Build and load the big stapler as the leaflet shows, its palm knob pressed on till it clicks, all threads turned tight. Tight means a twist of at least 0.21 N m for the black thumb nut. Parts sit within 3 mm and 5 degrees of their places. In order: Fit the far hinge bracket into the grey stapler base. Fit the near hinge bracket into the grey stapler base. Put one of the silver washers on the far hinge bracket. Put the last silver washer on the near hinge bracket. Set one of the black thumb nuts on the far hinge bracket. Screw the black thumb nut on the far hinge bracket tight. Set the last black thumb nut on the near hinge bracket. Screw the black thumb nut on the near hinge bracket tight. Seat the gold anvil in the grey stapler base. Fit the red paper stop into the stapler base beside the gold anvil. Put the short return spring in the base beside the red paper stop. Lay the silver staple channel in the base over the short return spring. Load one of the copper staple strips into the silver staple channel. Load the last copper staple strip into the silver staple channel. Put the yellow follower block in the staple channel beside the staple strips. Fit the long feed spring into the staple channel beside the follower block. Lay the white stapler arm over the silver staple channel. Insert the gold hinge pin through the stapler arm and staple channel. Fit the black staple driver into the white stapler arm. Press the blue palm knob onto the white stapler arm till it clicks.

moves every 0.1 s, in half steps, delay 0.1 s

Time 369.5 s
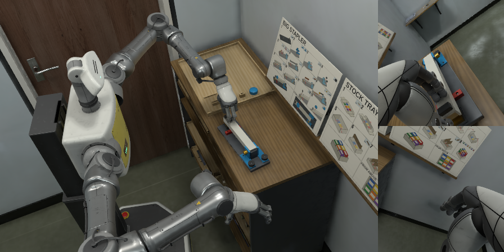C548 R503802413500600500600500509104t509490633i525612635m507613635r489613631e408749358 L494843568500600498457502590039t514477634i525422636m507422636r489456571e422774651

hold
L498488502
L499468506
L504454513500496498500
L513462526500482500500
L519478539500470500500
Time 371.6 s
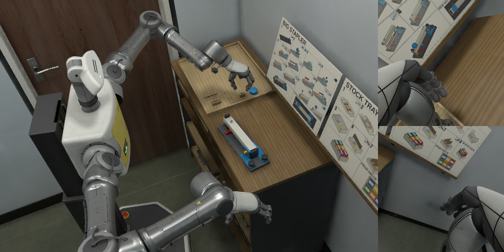C548 R503802413500600500600500509104t509490633i525612635m507613635r489613631e408749358 L514835604501600499400501505039t514477634i525422636m507422636r489456571e414774655

L520504543502460500500e519510494
L522506543502462500500e521510492
L522510541502462500500
L522514541500462500500
L519520537500460500500
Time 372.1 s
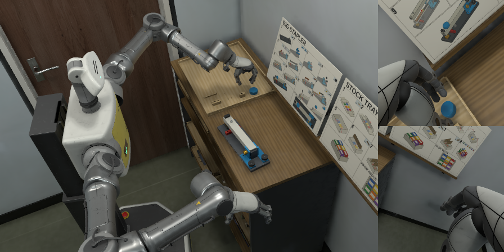C548 R503802413500600500600500509104t509490633i525612635m507613635r489613631e408750358 L520837615501600499405500470039t514477634i525422636m507422636r489456571e418776653

L516528534502462500500
L514534530502462500500
L510540523500462500500
L507542515500464500500
L504542509502474500500
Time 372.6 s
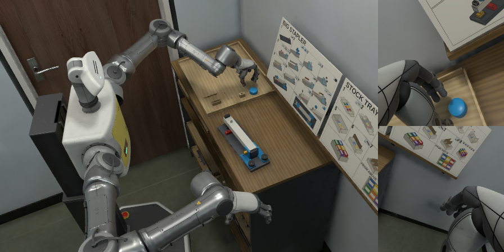C548 R503802413500600500600500509104t509490633i525612635m507613635r489613631e408750358 L524846622500600499420500440039t514477634i525422636m507422636r489456571e424784650

L501534506502484500500
L498518502
L496504501500498500500
hold
hold
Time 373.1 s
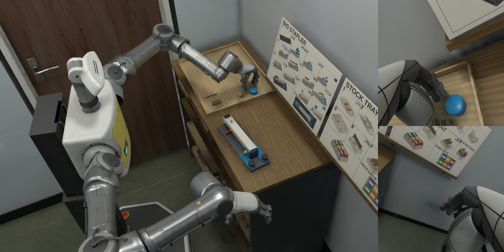C548 R503802413500600500600500509104t509490633i525612635m507613635r489613631e408750358 L524851623500600500425500434039t514477634i525422636m507422636r489456571e426787649

L504502499t500502500i500498500m500498500
L512504498t499506500i500494500m500494500
L516508497t499507500i500493500m500493500
L516512499
L512518500
L506520499
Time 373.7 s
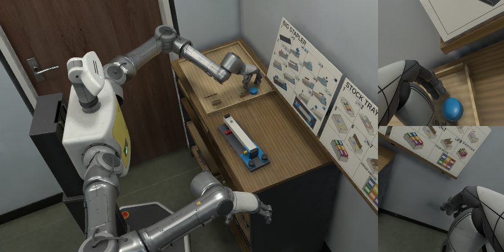C548 R503802413500600500600500509104t509490633i525612635m507613635r489613631e408750358 L528854622500600500425500434053t513484634i525414636m507414636r489456571e429790646

L502520500e509508492
L498518502
L498514500500500500500
L498512498
hold
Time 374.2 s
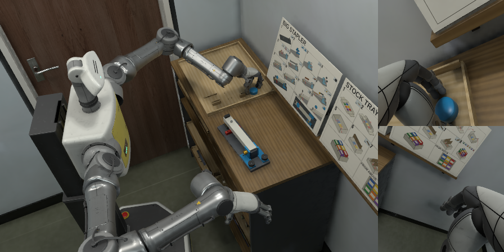C548 R503802413500600500600500509104t509490633i525612635m507613635r489613631e408749358 L528858622500600500425500434053t513484634i525414636m507414636r489456571e430791645

L498502500
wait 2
Lt501497500i500502500m500502500
Lt501493500i500505500m500505500
Lt501494500i500505500m500505500
Lt501495500i500505500m500505500
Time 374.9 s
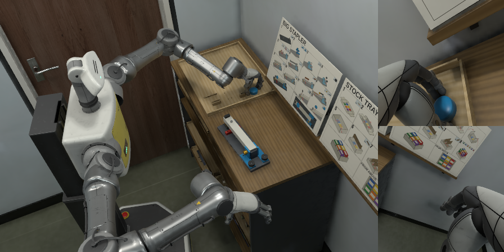C548 R503802413500600500600500509104t509490633i525612635m507613635r489613631e408749358 L528859622500600500425500434045t514479634i525418636m507417636r489456571e430792645

Lt501496500i500505500m500505500
Li500505500m500505500
Lt501496500i500506500m500505500
Lt500494499i500503499m500503499
Lt502478494i499509497m500509496r500500497
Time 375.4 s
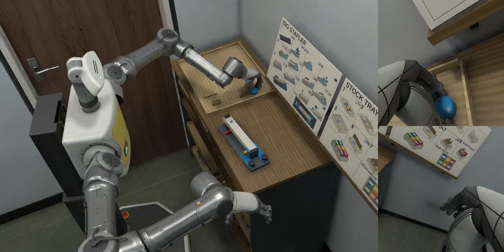C548 R503802413500600500600500509104t509490633i525612635m507613635r489613631e408749358 L528859622500600500425500434036t514476634i526424636m507424636r489456571e430792645

Lt504465488i498516496m499515494
Lt504462485i498519495m499517493r500500497
Lt504463486i498520495m499518494r500500497
Lt504464486i497521494m500519493r500500497
Lt503465486r500500497
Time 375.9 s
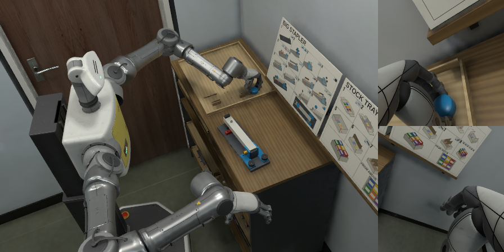C548 R503802413500600500600500509104t509490633i525612635m507613635r489613631e408749358 L528859622500600500425500434031t515472633i526424635m506425635r489456567e430792645

Lt503464486r500499497
L498494500t503464486r500499497
L498476500t503464486r500499497
L498454498t503464486r500499497
L494426491500504500500t503464486
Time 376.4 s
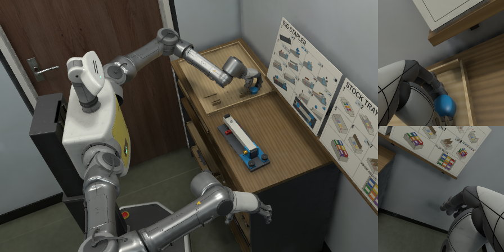C548 R503802413500600500600500509104t509490633i525612635m507613635r489613631e408749358 L528856622500600500425500434031t515472634i526424635m507425635r489455562e429790646

L487410482500506500500t503464486r500499499
L476408458500508500500t503464486e499454506
L466424435500510500500t503464486e499462504
L456450414500512500500t503464486e509478496
L450474405500512500500t503464486e511492494
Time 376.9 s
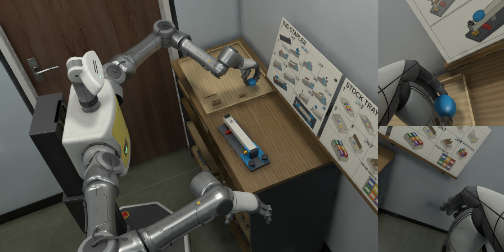C548 R503802413500600500600500509104t509490633i525612635m507613635r489613631e408749358 L523836612501600500420501439031t515472634i526424635m507425635r489454560e428780648

L449488399498510500500t503464486
L449496397498510500500t503464486
L449498397498510500500t503464486
L447500396500512500500t503464486
L447500398500512500500t503464486
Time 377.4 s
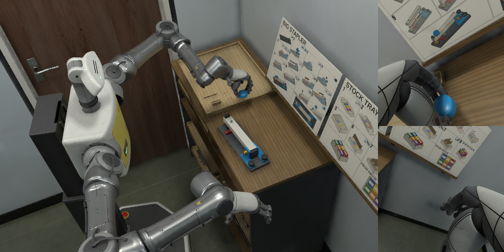C548 R503802413500600500600500509104t509490633i525612635m507613635r489613631e408750358 L509834584502600500415502448031t515472634i526424635m507425635r489454560e434783644

L447502398498510502500t503464486e544518464
L450502401498510502500t503464486e549516457
L453502409498510500500t503464486e547518455
L466512433500508500500t503464486
L479520461t503464486m499518494
